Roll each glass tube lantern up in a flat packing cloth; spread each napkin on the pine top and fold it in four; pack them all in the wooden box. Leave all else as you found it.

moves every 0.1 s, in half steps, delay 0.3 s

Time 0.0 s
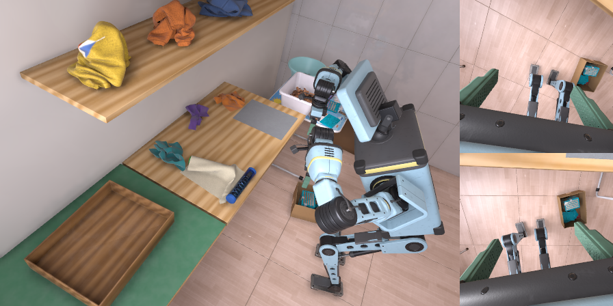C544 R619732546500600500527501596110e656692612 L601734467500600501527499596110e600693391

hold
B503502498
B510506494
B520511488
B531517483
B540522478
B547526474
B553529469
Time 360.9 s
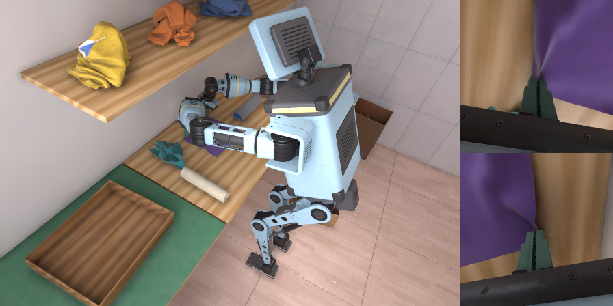C544 R490782616488599506412486546002e573725618 L468781570488599507588514454002e491708493

R532476486498500496500 L524478487498500496500
R535474484 L527476486
R534472483498500496500 L529476487499500495500
R534472483499500495500 L530476485499500495500
R534470483499500495500 L530476485498500496500
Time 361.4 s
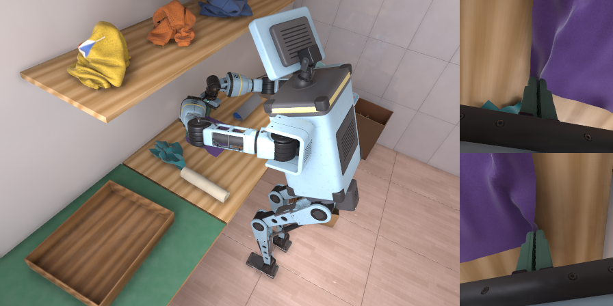C544 R494778613489599506412488546002e576726621 L472778568489599506588512453002e490706490

R534472483496500495500 L527474486498500496500e493480489
R534472483496500495500 L529474487496500495500
R534472483499500495500 L530476485497500493500
R533474485499500495500 L528478484
R528476484 L524478487499500497500
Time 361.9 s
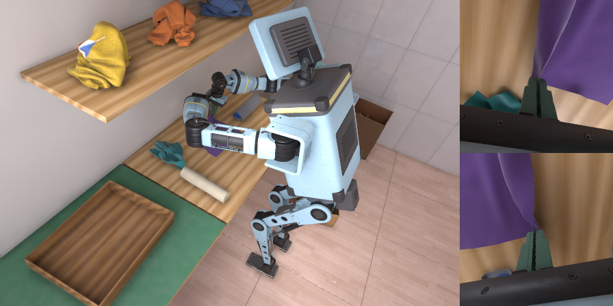C544 R503771609493600504412492547002e581726626 L480771564493600504588508453002e487702486

R522482487498500496500 L519482492498500496500
R516488493 L513488494
R507494497
hold
hold
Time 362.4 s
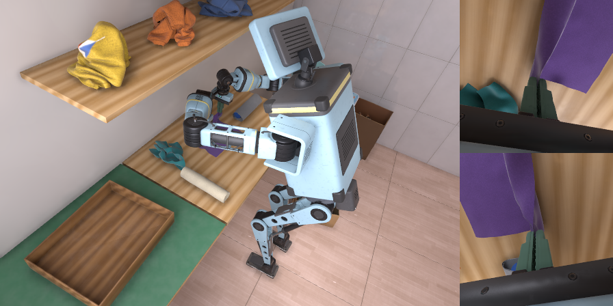C544 R511764604496600502412496547002e584726628 L487765560496600502588504453002e486699483

R500500500
hold
R504504498 L504504498
R510508495 L508508495
R518516490500502500500 L512514491
R523520486 L516518489498502499500
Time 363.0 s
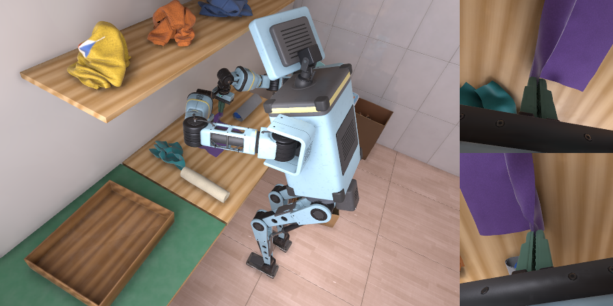C544 R512763604497600502412497547002e584726629 L488765560497600502588504453002e486699482

R525524482498502499500 L520520486499504497500
R527526481498504499500 L523522486
R529526483 L521522485500502500500
R529524483499502497500 L521522485498502499500
R527524481499502497500 L523522486498504499500
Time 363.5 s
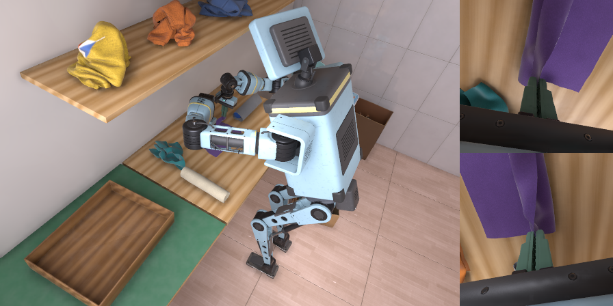C544 R517768600497600501413497548002e588729629 L492769557498600501587503451002e486701481

R528526480 L523524486e500506493
R527526481498504499500 L520522486501502498500
R529526483 L521520485499502497500
R527524481 L521522485498502499500
R527524481501502498500 L523524486498504499500
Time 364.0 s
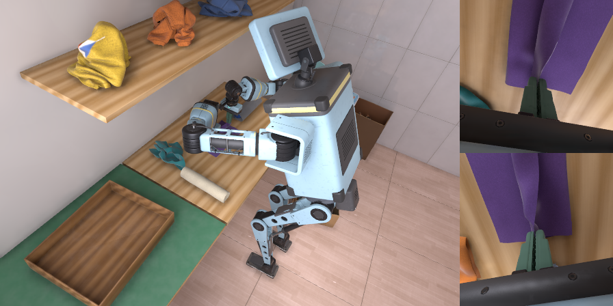C544 R525775595499600501414498550002e593734629 L498776553498600501586502449002e486704478

R526524483499504497500 L520522486
R525522485e517510503 L519518488501502498500
R519518488e512506503 L515514490501502498500
R512512491500502500500 L510510492
hold
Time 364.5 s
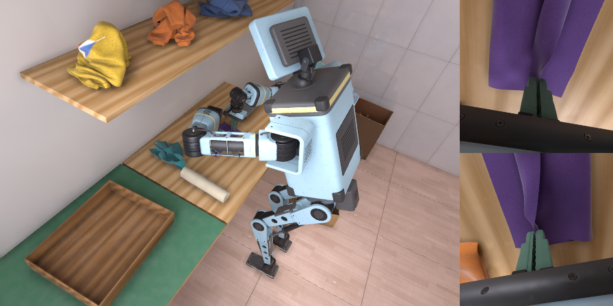C544 R532782590500600500415500553002e598739628 L503781549500600500585500447002e486707476

R503506499
hold
R500500500 L500500500
R500500500500500500506 L500500500500500500506
R501500498 L503500499
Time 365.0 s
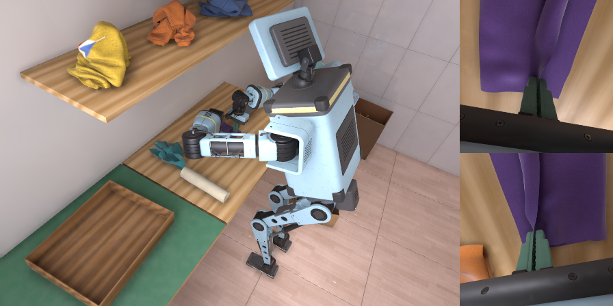C544 R535784589500600500416500554002e600740629 L505783548500600501585500447002e486709475

R504500498500500500511 L504500498500500500511
R508500495 L508502495
R508502495500500500510 L509502493500500500511
R508502495 L511500493
R509500493500500500506 L511500493500500500507
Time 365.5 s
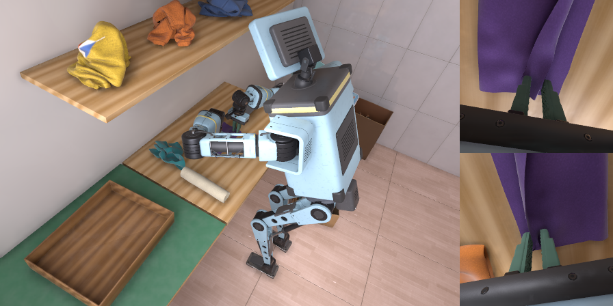C544 R535784588500600500416500554014e601740629 L506783547500600501585500447018e486709475

R510500495 L511502493
R510502495 L514500492
R513502494 L518500490
R514500492 L519500488
R515500490 L519500488e498496499
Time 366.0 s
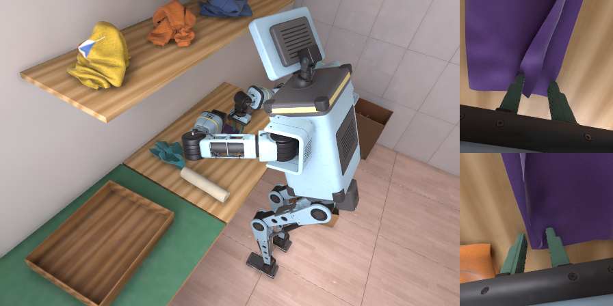C544 R538784587500600500416500554030e602741629 L509784545500600501585500447036e486709474

R515500490 L519500488
R515500490 L521500489
R512500491 L519500488
R513500489 L520500486
R515500490 L520500486
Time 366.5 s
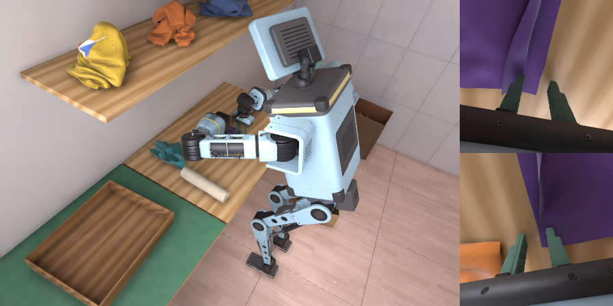C544 R542784585500600500416500554030e604742629 L514783542500600501585500447036e486709473

R515500490 L521500489
R514498492 L518498490
R510490495 L514490492
R507480497 L509480493
R502470501 L501470498
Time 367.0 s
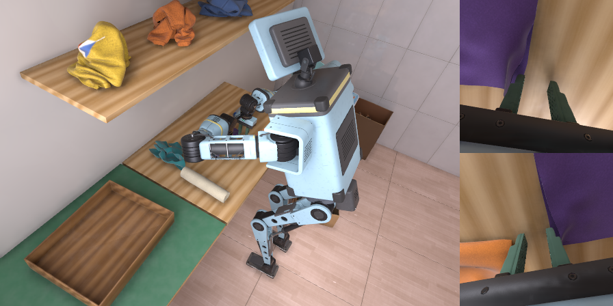C544 R545784582500600500416500554030e606743629 L519783539500600501585500447036e486710471

R498460503 L496462502500496500500
R493450512 L488452504500490500500
R490444517e482472515 L479446504500486500500e493464496
R489440522e480460521 L474444505498484499500
R489442522e479448527 L474446505498484499500
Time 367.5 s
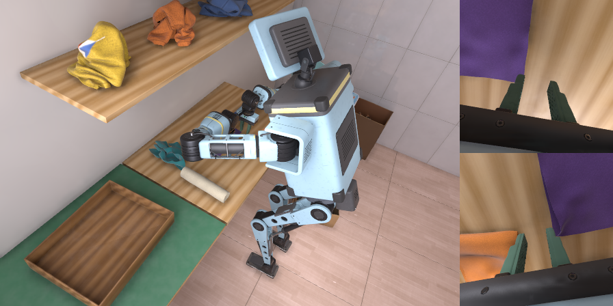C544 R546777582500600500416500554030e605742629 L520776538500600501586500448036e485707470

R490452517e482446529 L478456505500486500500
R493466512e488452523 L484468504500490500500
R498482508e495472513 L492484502
L497494501499498502500
R500500500
